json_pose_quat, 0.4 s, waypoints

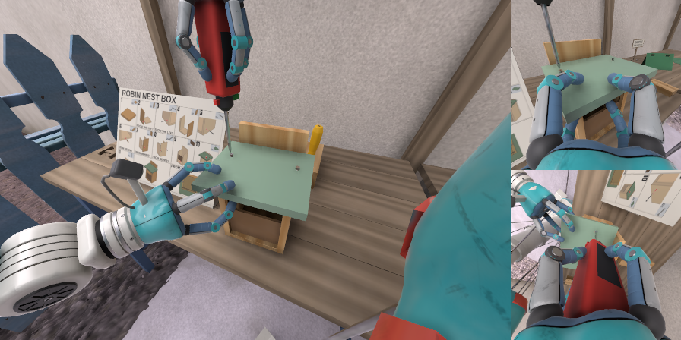R 393 -217 1208, -1 0 -100, -3 -100 0, 35, tips 0 -25 122, 26 0 122, 0 24 122, -23 0 122. L 334 -155 1046, -11 -99 -2, -71 7 70, 49, tips 0 31 123, 31 0 123, 0 -31 123, -31 0 123. Base. Head -42 38. Camera 141 -58 1249, 59 -53 -62, -67 -74 0
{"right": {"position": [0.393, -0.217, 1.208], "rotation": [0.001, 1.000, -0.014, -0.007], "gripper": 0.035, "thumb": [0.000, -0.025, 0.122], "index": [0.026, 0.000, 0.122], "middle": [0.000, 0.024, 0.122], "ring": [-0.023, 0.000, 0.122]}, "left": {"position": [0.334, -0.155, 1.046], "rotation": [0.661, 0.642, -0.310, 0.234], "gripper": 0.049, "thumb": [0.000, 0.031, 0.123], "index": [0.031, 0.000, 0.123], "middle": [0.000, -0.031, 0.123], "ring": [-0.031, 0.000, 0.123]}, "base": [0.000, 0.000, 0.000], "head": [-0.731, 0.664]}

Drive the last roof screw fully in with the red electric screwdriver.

{"right": {"position": [0.393, -0.217, 1.209], "gripper": 0.021, "thumb": [0.000, 0.013, 0.092], "index": [-0.023, 0.000, 0.073], "middle": [0.000, -0.024, 0.073], "ring": [0.024, 0.000, 0.073]}, "left": {"position": [0.300, -0.181, 1.045], "rotation": [0.660, 0.646, -0.292, 0.251], "gripper": 0.046, "thumb": [0.000, 0.029, 0.123], "index": [0.030, 0.000, 0.123]}}
